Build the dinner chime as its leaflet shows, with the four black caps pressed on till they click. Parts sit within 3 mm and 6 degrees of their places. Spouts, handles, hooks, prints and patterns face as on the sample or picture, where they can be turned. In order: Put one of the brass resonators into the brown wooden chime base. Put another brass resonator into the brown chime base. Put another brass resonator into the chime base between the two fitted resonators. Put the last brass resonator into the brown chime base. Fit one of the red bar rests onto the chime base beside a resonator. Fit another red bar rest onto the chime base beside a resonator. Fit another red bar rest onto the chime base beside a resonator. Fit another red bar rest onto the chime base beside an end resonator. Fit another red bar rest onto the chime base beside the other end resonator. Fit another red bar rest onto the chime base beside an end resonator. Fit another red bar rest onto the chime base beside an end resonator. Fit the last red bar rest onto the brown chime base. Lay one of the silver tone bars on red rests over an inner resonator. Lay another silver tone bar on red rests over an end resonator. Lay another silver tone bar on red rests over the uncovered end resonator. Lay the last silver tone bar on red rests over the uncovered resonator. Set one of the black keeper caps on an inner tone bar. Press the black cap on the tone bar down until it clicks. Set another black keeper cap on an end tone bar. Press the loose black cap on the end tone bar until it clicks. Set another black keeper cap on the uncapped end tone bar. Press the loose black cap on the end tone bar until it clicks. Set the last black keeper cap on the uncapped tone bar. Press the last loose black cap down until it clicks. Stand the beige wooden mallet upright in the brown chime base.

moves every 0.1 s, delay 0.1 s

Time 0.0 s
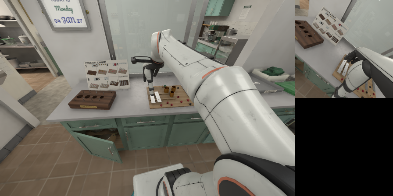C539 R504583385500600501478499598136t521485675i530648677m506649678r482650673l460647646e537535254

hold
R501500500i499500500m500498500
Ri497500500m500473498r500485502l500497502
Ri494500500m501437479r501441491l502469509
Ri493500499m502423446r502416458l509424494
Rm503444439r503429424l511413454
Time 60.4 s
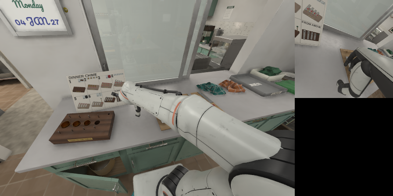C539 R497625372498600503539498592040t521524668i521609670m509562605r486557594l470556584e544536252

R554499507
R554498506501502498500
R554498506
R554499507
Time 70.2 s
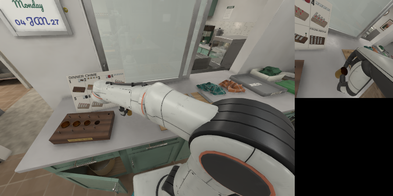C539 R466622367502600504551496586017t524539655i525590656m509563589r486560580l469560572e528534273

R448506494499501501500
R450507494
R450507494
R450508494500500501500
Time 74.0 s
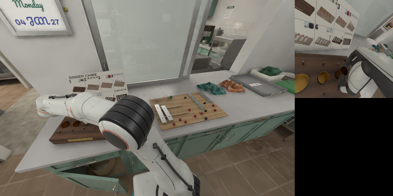C539 R413636361500600503552498585017t524539655i525590656m509563589r486560580l469560572e492547287

R501504499
R501504499
R501504499
R501505500
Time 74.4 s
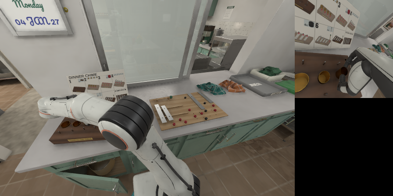C539 R413638361500600503552498585017t524539655i525590656m509563589r486560580l469560572e491548288

R501504500
R501504500
R501504499
R502504499
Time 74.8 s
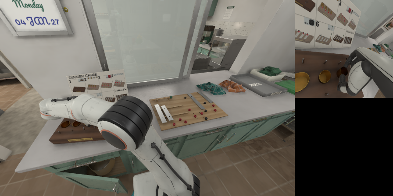C539 R413641361500600503552498585017t524539655i525590656m509563589r486560580l469560572e490548288

R502504499
R501504500
R501504500
R501504500
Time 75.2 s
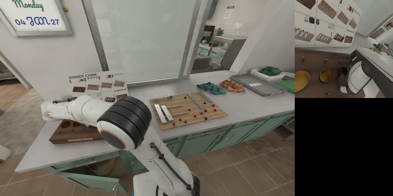C539 R413643361500600503552498585017t524539655i525590656m509563589r486560580l469560572e490549288

R502504499
R501504499
R501503500
R501503500
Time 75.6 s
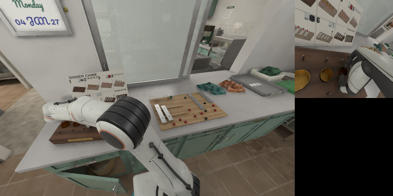C539 R413646361500600503552498585017t524539655i525590656m509563589r486560580l469560572e489549288

R501503500
R501499499
hold
hold
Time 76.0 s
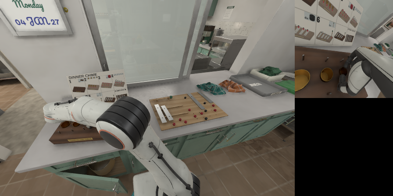C539 R413646361500600503552498585016t524539655i525590656m509563589r486560580l469560572e489549288

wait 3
R501498500m500501500r500501499
Rt500502499i500498499r500501500
Rt500499500i500501500m500499500r500499500
R501498499m500499500r500499500
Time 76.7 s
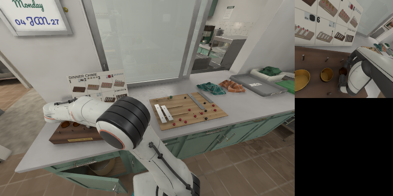C539 R413646361500600503552498585018t524538655i525591656m509564589r486560580l469560572e489549289

R501497499t500498500i500502500
R501495500t500498500i500502500
R502492500t499496500i499504500
R503488499t499494501i499508500m500499507r500497504l501498505
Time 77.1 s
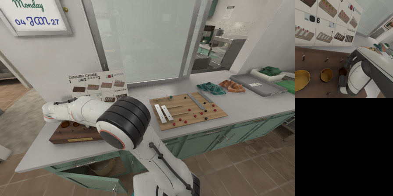C539 R413644361500600503552498585021t523536655i524594656m509563589r486560580l469560572e490549288

R510482499500501500500t500496500m500499508r500498509l500498504
R520477500500502500500m500499509r500499507l501497508
R534477501500504500500i500502500m500500509r500500504l500499505
R545480501500507500500m500500508r500500503l500500504
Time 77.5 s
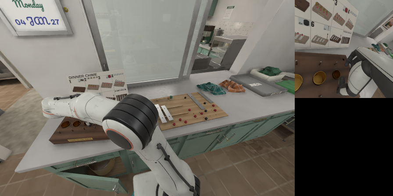C539 R421635361500600503555498584028t523532655i524601656m509561599r486558588l469556580e497544286

R549483500500508499500r500500503l501500502
R550485500499509499500r500500503l501500502
R552488500499509499500r500500503l501500502
R553491501500509499500m500500501r500500503l500500502
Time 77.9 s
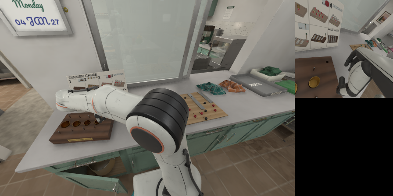C539 R443629361499600503565498576028t523532655i524601656m509562605r486557591l469557582e512538282

R552493501500509498500r500500503l500499502
R552494501500509498500
R553496500500509498500l501499501
R554497500499509498500
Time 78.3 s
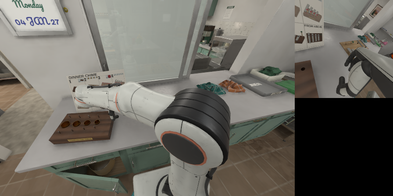C539 R465627362500600503574498567028t523532655i524601656m509561605r486557594l469556584e524535276

R552499501499509498500
R553500501500509498500
R552500501500508499500
R552500501500509499500
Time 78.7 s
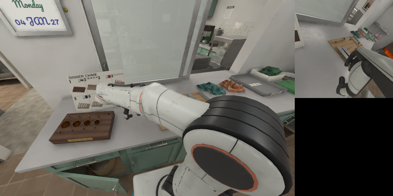C539 R488627363500600502582499557028t523532655i524601656m509561605r486557594l470555585e534534269

R553501501500509498500
R553504501500509498500
R553507501500509498500
R551509501500509498500
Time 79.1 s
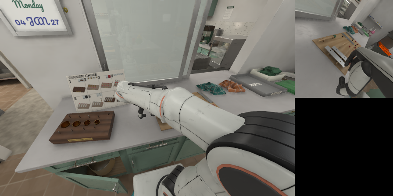C539 R511628363501600501589499546028t523532655i524601656m509561605r486557594l470555585e539535262

R551513501500509498500
R550516501500509498500
R549520501500509498500
R546524501501508498500
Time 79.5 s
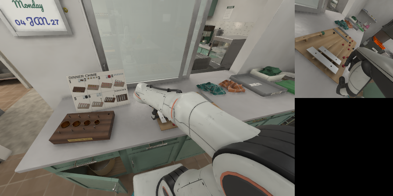C539 R532635364502600500594498534028t523532655i524601656m509561605r486557594l470555585e538535259

R544527500501508498500
R540527500500507498500
R533525501500504498500
R525523500501502498500
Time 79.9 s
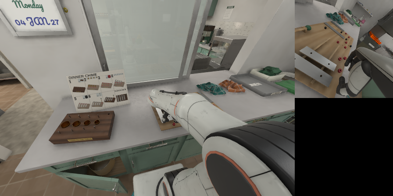C539 R549647364502600500597498525028t523532655i524601656m509561606r486557594l470555585e535534262

R513515500
R505510500
hold
R500501500
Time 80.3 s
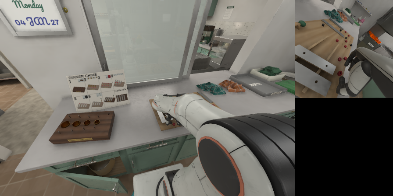C539 R553652364503600501597497524028t523532655i524601656m509561606r486557594l470555585e534534265

hold
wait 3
R500500500
R500501500
hold
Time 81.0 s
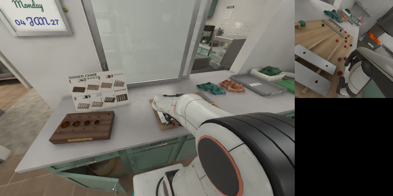C539 R553652364504600501597496524028t523532655i524601656m509561606r486557594l470555585e534534265

hold
hold
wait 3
R500504500t501508500i500495500
R500509500
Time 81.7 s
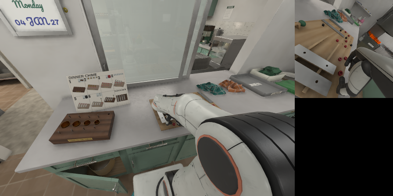C539 R553653364504600501597496524027t524533655i524600656m509561606r486557594l470555585e534534266

R500512500i500495500
R500512500i501495500
R500510499t500501500i501495500
R500507499t500501500i501495500
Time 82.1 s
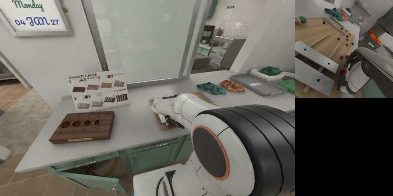C539 R553658364504600501597496524016t524540655i524593656m509561605r486557594l470555585e534534269

R501503500t500502500i500495500
Rt500503500i500495500
Ri500496500
Rt500503500i500496500
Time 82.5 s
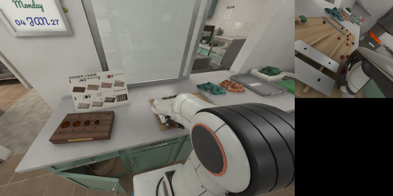C539 R553658365504600501597496524011t524542654i525588656m509561605r486557594l470555585e534534270

Rt500503501i500496501
Rt500504501i500496501
Ri500496501
R500502499t500504500i500495500
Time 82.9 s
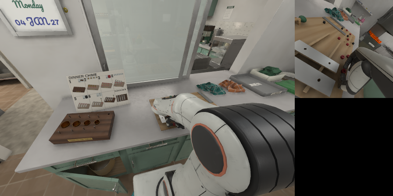C539 R553658365504600501597496524006t524545655i525584657m509561605r486557594l470555585e534534270

Rt500500499i500499499
Rt501502498i501498498m500500498r500500497l500500498
Rt501505498i501496498m500499495r500500496l501500496
Rr500500496
Ri500495499m500500495r500500496l501501496
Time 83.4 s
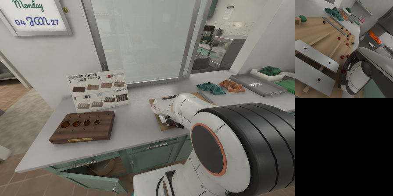C539 R553658365504600501597496524005t524546654i526583656m509561602r486557591l470555582e534534270

Rm500500495r500500496l501501496
R500498500r500500496
R500495500t500504499i500496499m500500496r500501496l500501497
R500491500t500503499m500500496r500501496l500501497
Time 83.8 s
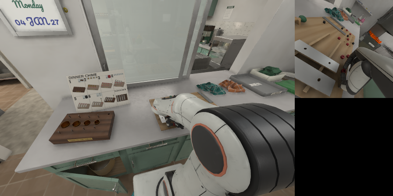C539 R553658365504600501597496524004t525546654i526583656m509561597r486557586l471557578e534534269

R498487499i500497499m500501496r499501496l500501497
R487483498r499501497l500501498
R475479497m500502498r499502499
R466475496499497500500m500501500
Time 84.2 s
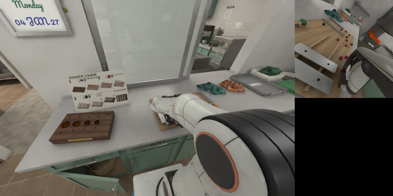C539 R549652364504600501597496524005t524546654i525583657m509562592r486558582l470558574e535534264

R461472496499495501500l500500501
R458472495499495501500
R457473495499495501500t500502499m500500501
R455475495499494501500r500500501
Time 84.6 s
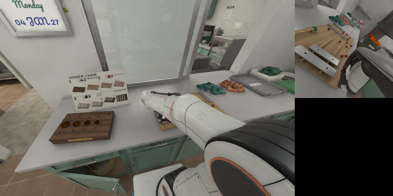C539 R531640362504600502595496530005t524546654i525583657m509563592r486559582l469558575e538535260

R455477495499494501500
R453480495499494501500
R452483495499494501500
R451487495499494501500
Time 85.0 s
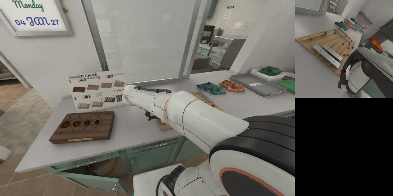C539 R511630359505600502592495538006t524546654i525583657m509563593r486559583l469558575e538534264

R450489494499495502500
R450493494499495502500
R449495494500494502500
R449498494500494501500
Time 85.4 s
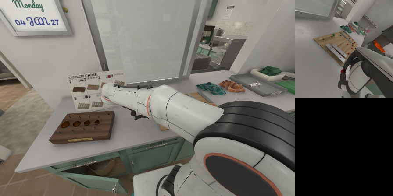C539 R489626357504600502589495545006t524546654i525583657m509563593r486559583l469558575e532534271

R449500494499494501500
R449501494499494502500
R449500494500494502500
R449500494500494501500
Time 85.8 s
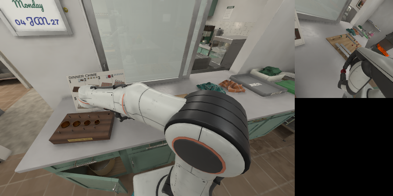C539 R467625354504600502585495553006t524546654i525583657m509563593r486559583l469558575e520536277

R449500494499494501500
R450500494499494502500
R449501494500494502500
R450502494500494502500
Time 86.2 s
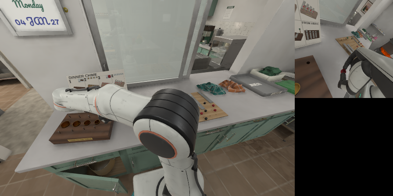C539 R444625351504600502580495560006t524546654i525583657m509563593r486559583l469558575e506540282

R449503494500494502500
R450503494500494501500
R450504494500494501500
R451506494500494502500
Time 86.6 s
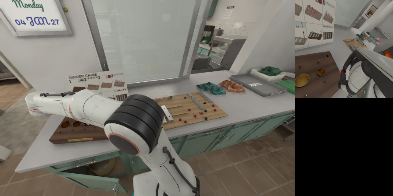C539 R421627348504600503575495566006t524546654i525583657m509563593r486559583l469558575e490547285

R451508494500494502500
R450509494500494502500
R450510494500495502500
R452512494500495502500
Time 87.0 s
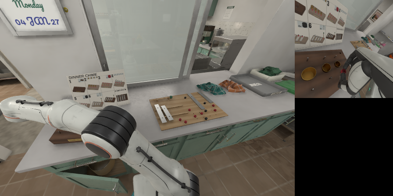C539 R399630345503600503569496572006t524546654i525583657m509563593r486559583l469558575e474560287

R456513495501496501500
R464514496
R475513498
R487510499
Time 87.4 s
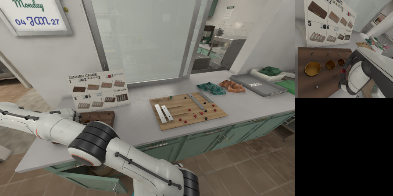C539 R382636343504600503567495574006t524546654i525583657m509563593r486559583l469558575e461577287

R496507499
hold
hold
R501499500
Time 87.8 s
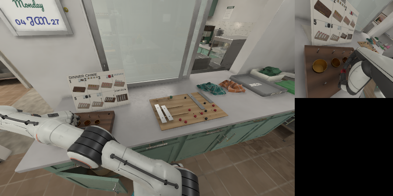C539 R380638343502600503566496575006t524546654i525583657m509563593r486559583l469558575e460578287

R501500500500500501500
hold
hold
hold
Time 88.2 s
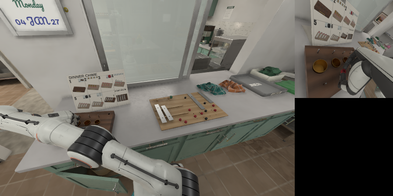C539 R379639343502600503566496575006t524546654i525583657m509563593r486559583l469558575e460577287

hold
R502498499
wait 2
R502499499
hold
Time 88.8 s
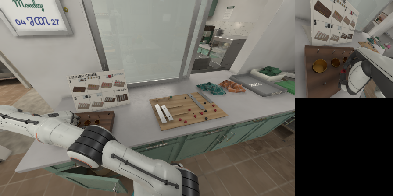C539 R380639343502600503566496575006t524546654i525583657m509563593r486559583l469558575e461577287

hold
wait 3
R501499499501500499500
R499500499502500497500
R499501498502500496500
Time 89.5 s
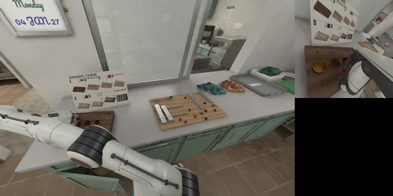C539 R379638343503600504566495575006t524546654i525583657m509563593r486559583l469558575e459579287

R501502499
R502501500500500500500
R504502500
R504503500
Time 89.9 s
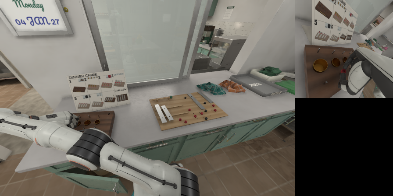C539 R379639343505600505566492575006t524546654i525583657m509563593r486559583l469558575e459581287

R502504500
R501504499
R501504499
R501504500
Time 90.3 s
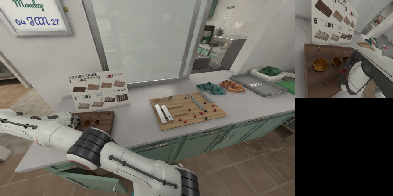C539 R380641343505600505566492575006t524546654i525583657m509563593r486559583l469558575e459580287

R502504500
R502504500
R501504499
R501504499
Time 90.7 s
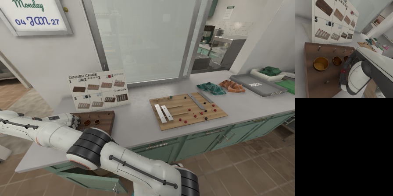C539 R380644343505600505566492575006t524546654i525583657m509563593r486559583l469558575e459580287

R502504500
R502503500
hold
hold
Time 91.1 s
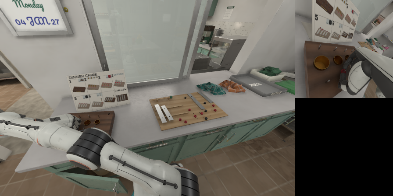C539 R380646343505600505566492575006t524546654i525583657m509563593r486559583l469558575e459580287

Rt500502500m500500501
R501498499t500501500i500499499
R501497499t500499500i500501500m500500499
R501496500t500499500i500502500m500500499
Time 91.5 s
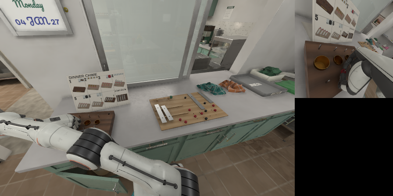C539 R380645343505600505566492575006t524545655i525583657m509563594r486559583l469558575e459580287

R502492500t500498500i500502500
R503488500t500497500i499502500
R512482501t500494500i499507500m500500502r500499502l500499501
R523479503t499490500i498512500m500499507r500500504l500500503
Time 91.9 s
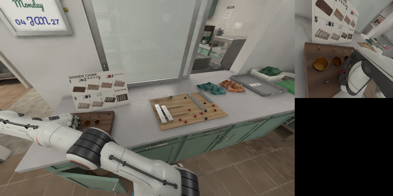C539 R380642343505600505566492575010t524542655i525586657m509563593r486559583l469558575e461577287

R536478506t499489502i499514499m499500509r500500505l500500504
R545482507t500493501i499510500m499500508r500500505l500501504
R549485507500501500500t500498500m500500506l501497505
R552487507r500500503l501498505
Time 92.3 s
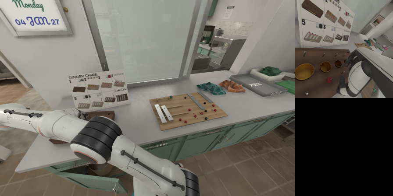C539 R396634346505600505566493575028t523532656i524600656m509562602r486559589l469558580e476558286

R552488507m500500502r500500503l501498504
R553489508499501499500
R553490508r500499502
R552491509500501499500
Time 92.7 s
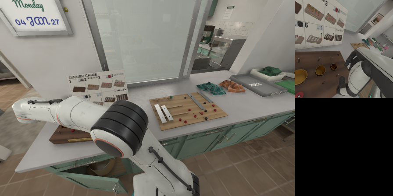C539 R419629350504600504567494574028t523532655i523601657m509562605r486558592l469556584e495545284

R553493509r500499501
R553494509500501499500
R554495509500502499500
R552497508
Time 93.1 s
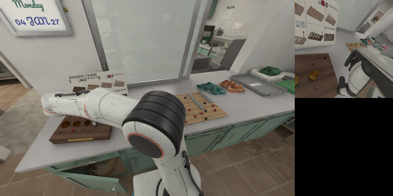C539 R442627354503600504567495574028t523532655i523601657m509562605r486557594l469556585e513537279

R553498509500501499500
R553498509
R553498509500501499500
R553499509
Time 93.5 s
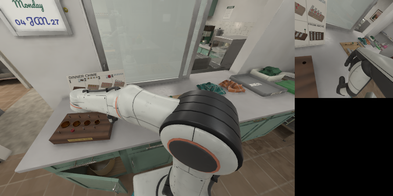C539 R464626358503600504568495573028t523532655i523601657m509562605r486557594l469556585e528534273

R553499509500501499500
R553499509
R553499509501501499500
R553499509
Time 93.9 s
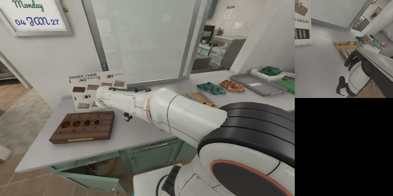C539 R487626362503600503569496572028t523532655i523601657m509562605r486557594l469556585e540535263

R553500509500501499500
R553502510500502499500
R553505510
R552507509
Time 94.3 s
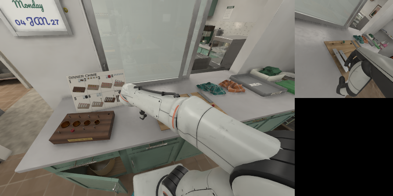C539 R510628366502600502570497571028t523532655i523601657m509562605r486557594l469556585e543536253

R552510509501501499500
R552512510
R551514509
R550517509501501499500
